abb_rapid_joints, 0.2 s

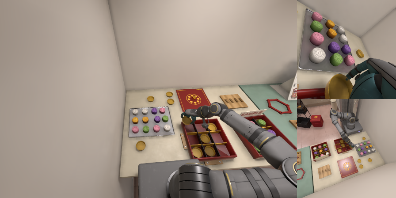R joints 103 70 81 120 -49 42 -47, 405 -121 94, 2 2 -100, 71 71 2, 35, tips 13 7 104, 13 72 105, 5 37 58. Torso joints 581. Base. Head -5 48. Camera 18 151 732, 67 -5 -74, -8 -100 0
MoveAbsJ [102.5,70.2,80.7,120.4,-48.7,41.9,-46.8], vmax, fine, tool0;
g_MoveTo 34.9;
Set_thumb [12.7,6.9,104.4];
Set_index [13.0,72.2,105.1];
Set_middle [5.3,36.6,58.3];
Set_torso [581.1];
Set_base [0.0,0.0,0.0];
Set_head [-4.6,47.6];

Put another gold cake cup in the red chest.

MoveAbsJ [107.2,72.5,78.7,120.1,-49.1,43.6,-51.9], vmax, fine, tool0;
g_MoveTo 20.0;
Set_thumb [12.7,9.9,104.4];
Set_index [13.0,68.7,105.1];
Set_middle [5.3,36.6,58.6];
Set_head [-4.7,47.6];
